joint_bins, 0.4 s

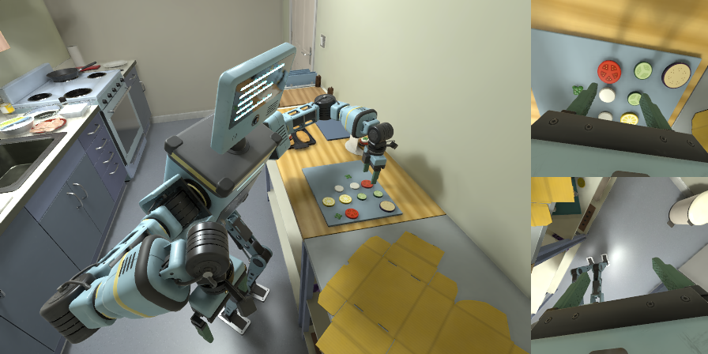R joints 156 76 -95 113 112 -115 41, 378 -411 256, 0 0 -100, 0 -100 0, 110. L joints -46 114 76 98 97 -90 68, 502 406 90, -1 0 -100, 59 -81 0, 75. Torso joints 388. Base. Camera 613 -579 823, -43 65 -62, 86 52 -6

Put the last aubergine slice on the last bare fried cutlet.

128 128 128 128 128 128 128 255 115 186 126 69 136 140 125 174 128 128 128 128
